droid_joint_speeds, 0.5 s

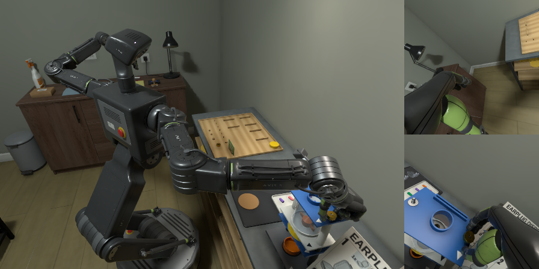R joints 76 127 -76 71 114 -63 -25, 117 -770 275, 1 4 -100, 84 -54 -1, 32, tips 15 23 124, 23 70 125, 6 71 125, -10 40 66, -22 40 59. L joints 62 115 -35 112 109 -75 7, 311 482 386, 0 0 -100, -100 0 0, 96, tips 15 12 123, 21 -106 124, 4 -106 125, -13 -107 122, -28 -104 102. Torso joints 395. Base. Camera -415 -793 815, 61 57 -55, 67 -74 -3

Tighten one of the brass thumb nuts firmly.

[0.09, -0.49, 0.24, -0.99, 0.21, -0.92, -1.47, 0.66, 0.000, 0.000, 0.000, 0.000, 0.000, 0.000, 0.000, 0.000, 0.000, 0.000, 0.000, 0.000, 0.002, -0.002, 0.003, 0.01, 0.01, -0.01, 0.00, 0.01, 0.00, 0.00, 0.00, 0.000, 0.000, 0.000, 0.000, 0.000, 0.000, 0.000, 0.000, 0.000, 0.000, 0.000, 0.000, 0.000, 0.000, 0.000, 0.000, 0.000, 0.000, 0.000]
